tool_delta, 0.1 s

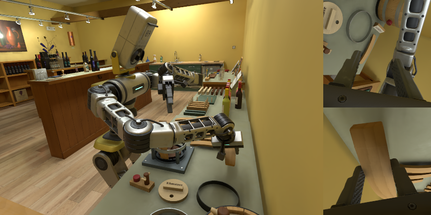R 268 425 668, 35 81 46, -92 19 35, 41. L 24 224 704, 5 60 -80, 3 -80 -60, 50. Base. Camera 554, -2 31 95, 100 5 0

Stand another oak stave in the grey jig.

R525540445491480497490 L500500500500500500500
